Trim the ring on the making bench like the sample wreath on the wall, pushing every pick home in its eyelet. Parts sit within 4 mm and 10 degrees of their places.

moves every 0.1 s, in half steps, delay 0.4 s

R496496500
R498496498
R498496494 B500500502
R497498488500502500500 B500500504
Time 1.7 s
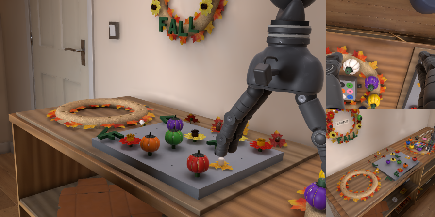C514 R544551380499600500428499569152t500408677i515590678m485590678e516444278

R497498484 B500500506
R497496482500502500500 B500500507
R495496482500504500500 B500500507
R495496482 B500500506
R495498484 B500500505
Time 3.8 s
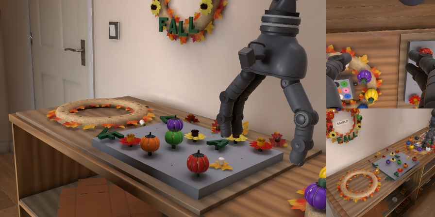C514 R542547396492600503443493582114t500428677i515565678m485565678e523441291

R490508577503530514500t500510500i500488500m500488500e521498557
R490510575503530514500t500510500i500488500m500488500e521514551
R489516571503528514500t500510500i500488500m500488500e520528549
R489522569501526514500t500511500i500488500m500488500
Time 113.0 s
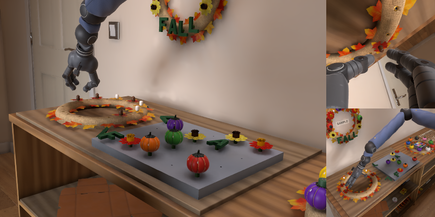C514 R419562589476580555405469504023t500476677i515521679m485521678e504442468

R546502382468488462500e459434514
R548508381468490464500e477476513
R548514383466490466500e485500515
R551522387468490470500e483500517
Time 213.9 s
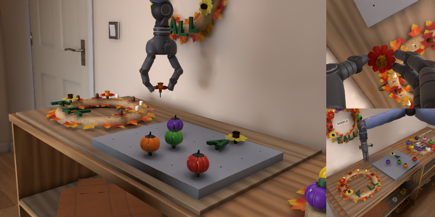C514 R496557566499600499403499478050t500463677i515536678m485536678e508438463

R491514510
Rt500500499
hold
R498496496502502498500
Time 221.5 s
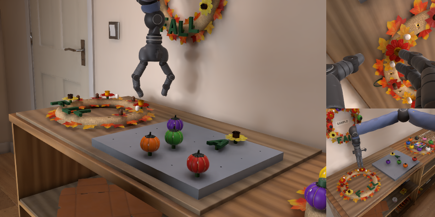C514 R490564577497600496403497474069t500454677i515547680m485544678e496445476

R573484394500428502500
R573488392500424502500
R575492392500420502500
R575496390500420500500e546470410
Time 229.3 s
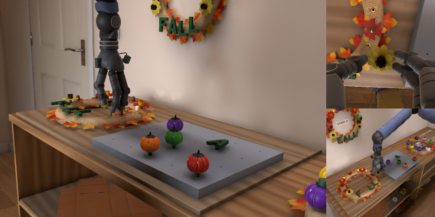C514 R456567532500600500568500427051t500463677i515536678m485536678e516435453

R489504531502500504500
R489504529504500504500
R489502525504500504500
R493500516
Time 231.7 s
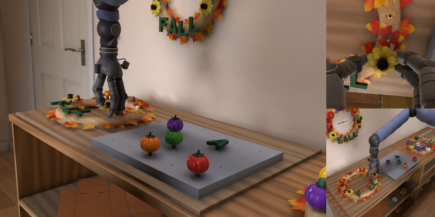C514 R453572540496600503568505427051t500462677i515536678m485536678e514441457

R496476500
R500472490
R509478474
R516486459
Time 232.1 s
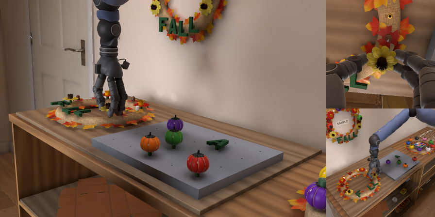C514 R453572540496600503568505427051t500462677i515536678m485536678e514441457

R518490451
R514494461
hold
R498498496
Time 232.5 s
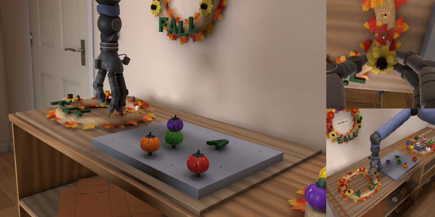C514 R455568537496600503568505427051t500462677i515536678m485536678e515439454

hold
hold
R494500508498500500500
R491502520496500500500e483502525
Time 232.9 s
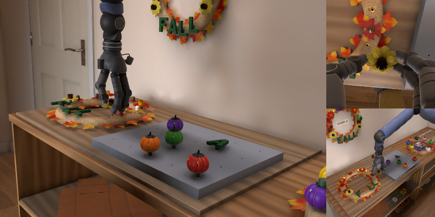C514 R457567531496600503568505427051t500462677i515536678m485536678e520438448

R487504531496500500500e474504537
R486504537494500500500e470506542
R486504535494500498500
R487504529496500498500
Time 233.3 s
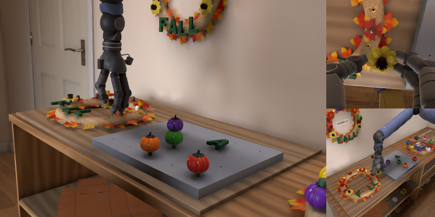C514 R457568532495600502568504427051t500462677i515536678m485536678e519438449

R491500520
R494500510498500500500
R494502502
R494506500
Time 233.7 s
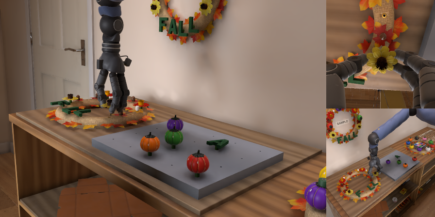C514 R454569539496600497568501427051t500462677i515536678m485536678e513438457

R494508498
R494508496
R496508496
R498508498
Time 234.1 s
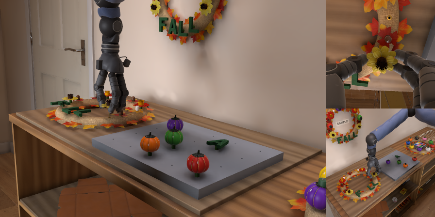C514 R454570541495600496568500427051t500462677i515536678m485536678e510439460

R498506498
hold
hold
hold
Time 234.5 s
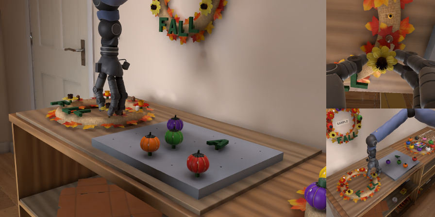C514 R453573541496600496568500427051t500462677i515536678m485536678e510441461

hold
R498504500
R498510500
R496508500
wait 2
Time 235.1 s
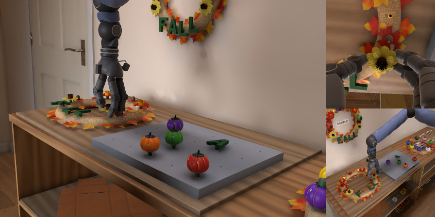C514 R453574541496600496568500427051t500462677i515536678m485536678e510441461

R498496498
hold
hold
Rt500498500i500502500m500502500
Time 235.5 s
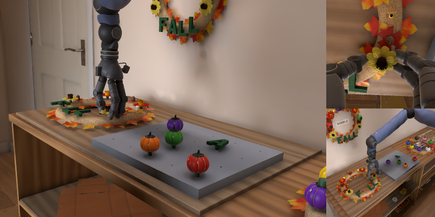C514 R453575541495600496568500427051t500462677i515536678m485536678e510443461

Rt500492500i500508500m500508500
hold
hold
hold
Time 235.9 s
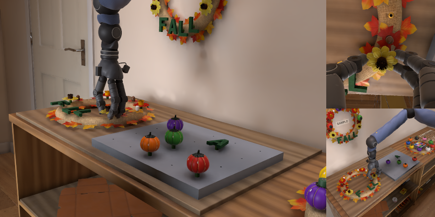C514 R453575541496600496568500427051t500462677i515536678m485536678e510443461

hold
hold
R498482500
R498462500
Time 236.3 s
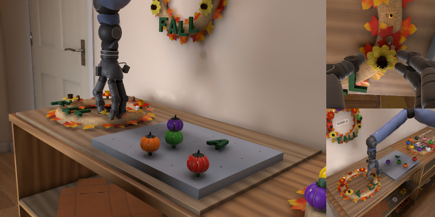C514 R453575541496600496568500427065t500455677i515543678m485543678e510443461

R496452498
R494456498
R480472507
R463488520
R453500524e468502536
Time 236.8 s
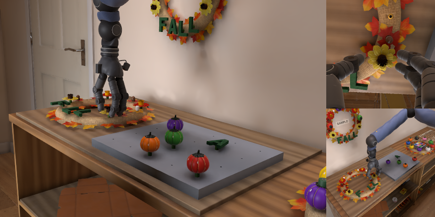C514 R453572541496600496568500427066t500455677i515543678m485544678e511441461

R455502524
R469508514
R486516503
R498518498
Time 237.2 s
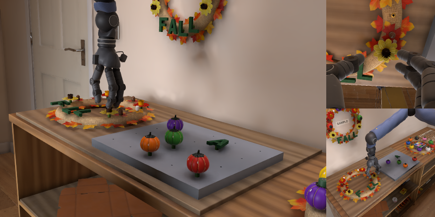C514 R450566543495600496568500427066t500455677i515543678m485544678e508438462

R500518498
R498522498
R498526500502500502500i500502502
R498526500
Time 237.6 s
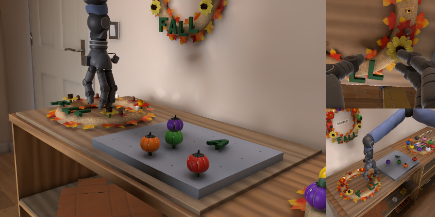C514 R443568546496600496568500427066t500455677i515543678m485544678e504438467

hold
Ri500501504
hold
R500522498t500498500i500503505m500502500
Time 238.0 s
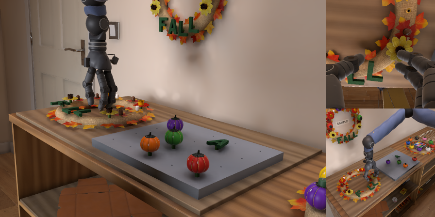C514 R443569546498600496568498427066t500455677i515543676m485544678e502439469

R500512498i500504505
R500498498
R500488496i500505505
R502478496i500505503
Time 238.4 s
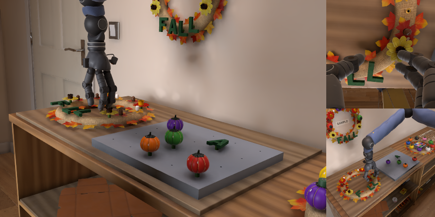C514 R443569546500600495567497426066t500455677i515544675m485544678e501439470

R511464487502504506500
R525452477504512504500i500499498
R550456458504522504500i500497497
R579462438504532506500e575486404
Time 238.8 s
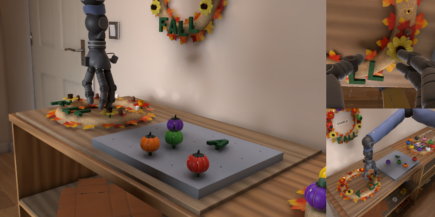C514 R443568547498600496568498426069t500453677i515545680m485545678e502438469

R599470427504540506500e582480384
R606478423504546508500e582494374
R606486421504550508500e581514364
R604490421504552510500e573524360
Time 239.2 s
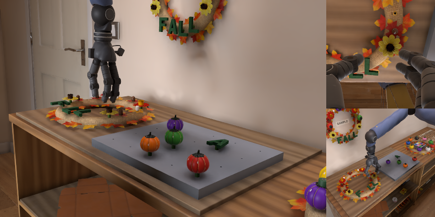C514 R450560542495600498561502421070t500453677i515547680m485545678e511435459

R606494419504556510500e567528353
R604496421503556512500e555532357
R608500419503556514500e545536356
R610504417501558514500e537538354
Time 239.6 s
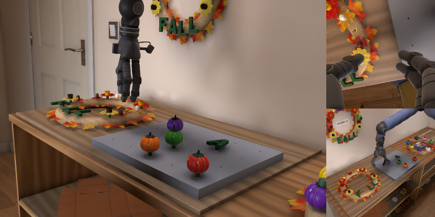C514 R472555526490599505532507406070t500453677i515545678m485545678e528433432

R612508414501558514500e527538357
R612512416501556516500e517536363
R610516419501552516500e510538371
R608522419499548516500e503536388
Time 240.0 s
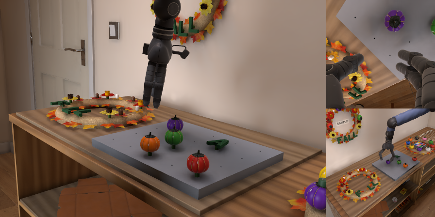C514 R495555509485598512490511401070t500453677i515545678m485545678e541439400

R598530425499542514500e498532410
R581534440498532510500
R558538455498524506500
R533538472500516504500
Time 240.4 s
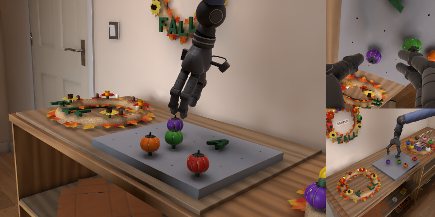C514 R520557492480596520449507414070t500453677i515545678m485545678e545446370

R513528487500508502500
hold
R498498498500502500500
hold
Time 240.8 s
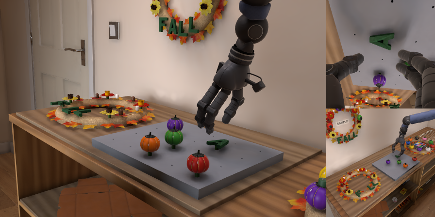C514 R538565479477594524429501430070t500453677i515545678m485545678e544452354

hold
hold
hold
R496496502
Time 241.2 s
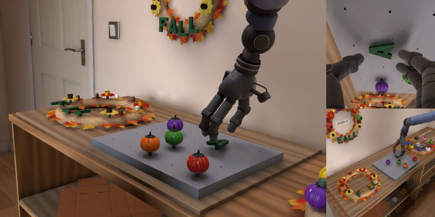C514 R541569477477594525426500433070t500453677i515545678m485545678e544454352

R496496502
hold
hold
R498510502498498502500
R498522502496498504500
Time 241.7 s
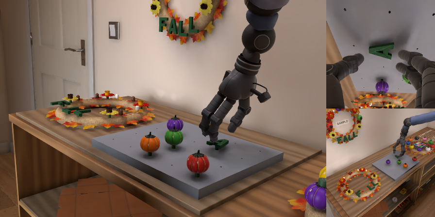C514 R541569477477594525426500433070t500453677i515545678m485545678e544454352

R498530502498498504500
R498528502
R498520498500500502500
R498510498
